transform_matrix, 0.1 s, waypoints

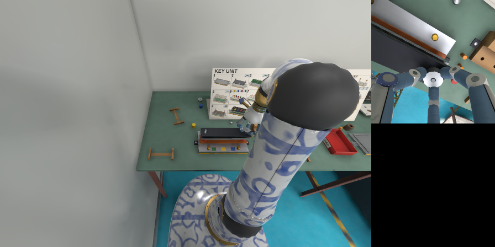R 412 -147 130, -1 0 -100, -2 -100 0, 25, tips 0 -20 146, 18 10 146, -17 11 146. Base. Camera 16 151 687, 61 0 -79, 0 -100 0
matrix: 1.000 -0.017 -0.010 0.412 -0.017 -1.000 0.002 -0.147 -0.010 -0.001 -1.000 0.130; gripper: 0.025; thumb: 0.000 -0.020 0.146; index: 0.018 0.010 0.146; middle: -0.017 0.011 0.146
base: 0.000 0.000 0.000

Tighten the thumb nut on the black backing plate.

matrix: 0.549 -0.836 -0.008 0.411 -0.836 -0.549 0.003 -0.147 -0.007 0.005 -1.000 0.131; gripper: 0.011; thumb: 0.000 -0.009 0.141; index: 0.001 0.003 0.138; middle: -0.002 0.002 0.138
